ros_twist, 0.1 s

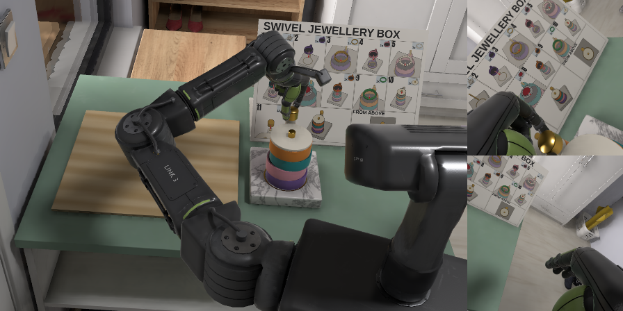R 382 -141 321, 0 0 -100, 100 0 0, 96, tips 15 -12 123, 21 106 124, 4 106 125, -13 107 122, -28 104 102. L 574 254 175, 0 1 -100, -97 23 0, 10, tips 13 -30 123, 15 -66 125, 6 -43 65, -10 -41 58, -21 -41 53. Base. Camera -504 105 951, 74 19 -65, 30 -95 7

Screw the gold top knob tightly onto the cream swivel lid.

right_twist: {linear: {x: 0.000, y: 0.000, z: 0.000}, angular: {x: 0.00, y: 0.00, z: 0.00}}
right_gripper: {position: 0.096}
right_thumb: {thumb_x: 0.000, thumb_y: 0.000, thumb_z: 0.000}
right_index: {index_x: 0.000, index_y: 0.000, index_z: 0.000}
right_middle: {middle_x: 0.000, middle_y: 0.000, middle_z: 0.000}
right_ring: {ring_x: 0.000, ring_y: 0.000, ring_z: 0.000}
right_little: {little_x: 0.000, little_y: 0.000, little_z: 0.000}
left_twist: {linear: {x: 0.000, y: 0.000, z: 0.000}, angular: {x: 0.02, y: 0.00, z: -1.86}}
left_gripper: {position: 0.000}
left_thumb: {thumb_x: 0.001, thumb_y: -0.027, thumb_z: -0.015}
left_index: {index_x: 0.008, index_y: 0.030, index_z: -0.015}
left_middle: {middle_x: 0.000, middle_y: -0.005, middle_z: -0.010}
left_ring: {ring_x: 0.000, ring_y: 0.000, ring_z: 0.000}
left_little: {little_x: 0.000, little_y: 0.000, little_z: 0.000}
cmd_vel: {linear: {x: 0.000, y: 0.000}, angular: {z: 0.00}}
